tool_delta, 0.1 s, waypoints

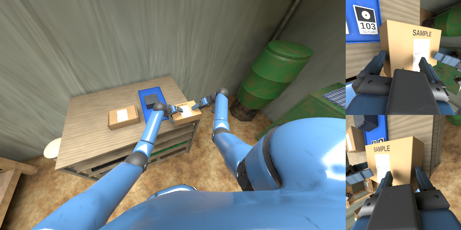R 184 685 604, -62 77 11, 73 53 44, 65. L 21 684 551, 45 77 45, 85 -52 6, 94. Base. Head -17 52. Camera 1606, 0 79 62, 100 0 0

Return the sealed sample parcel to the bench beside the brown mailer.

R483415547501500500499 L485430441499501500500 B500501500 E502500
